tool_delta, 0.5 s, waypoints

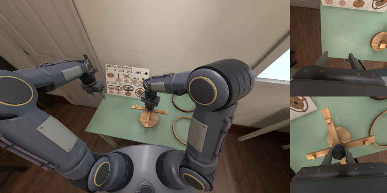R 32 572 355, 0 100 0, 91 0 -40, 39. L -306 503 397, 0 100 0, 98 0 -18, 67. Base. Camera 764, 0 79 62, 100 0 0

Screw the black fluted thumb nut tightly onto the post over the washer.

R500500501500500638490 L500500500500500500500
